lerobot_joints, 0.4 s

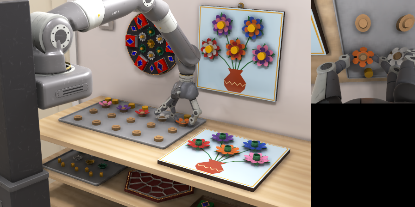R joints -3 72 0 64 -11 51 -110, 735 41 831, -1 4 -100, -13 99 4, 52, tips 0 -39 176, 30 121 161, 0 36 179, -30 125 157. Torso joints 902. Base. Camera -680 -1134 1527, 69 65 -32, 69 -72 1
{"j1.pos": -2.5, "j2.pos": 72.5, "j3.pos": 0.2, "j4.pos": 64.3, "j5.pos": -10.6, "j6.pos": 51.0, "j7.pos": -110.2, "grip.pos": 34, "thumb_x.pos": 0.0, "thumb_y.pos": -39.5, "thumb_z.pos": 176.2, "index_x.pos": 30.3, "index_y.pos": 120.6, "index_z.pos": 160.6, "middle_x.pos": 0.0, "middle_y.pos": 36.2, "middle_z.pos": 178.7, "ring_x.pos": -30.3, "ring_y.pos": 124.8, "ring_z.pos": 156.8, "t1.pos": 902.4, "forward.pos": 0.0, "left.pos": 0.0, "turn_left.pos": 0.0}

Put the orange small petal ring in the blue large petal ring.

{"j1.pos": -2.5, "j2.pos": 71.4, "j3.pos": 0.2, "j4.pos": 65.1, "j5.pos": -10.8, "j6.pos": 51.3, "j7.pos": -110.3, "grip.pos": 24, "thumb_x.pos": 0.0, "thumb_y.pos": -36.5, "thumb_z.pos": 175.2, "index_x.pos": 30.3, "index_y.pos": 120.0, "index_z.pos": 160.2, "middle_x.pos": 0.0, "middle_y.pos": 31.0, "middle_z.pos": 177.6, "ring_x.pos": -30.3, "ring_y.pos": 116.1, "ring_z.pos": 164.1, "t1.pos": 902.5, "forward.pos": 0.0, "left.pos": 0.0, "turn_left.pos": 0.0}
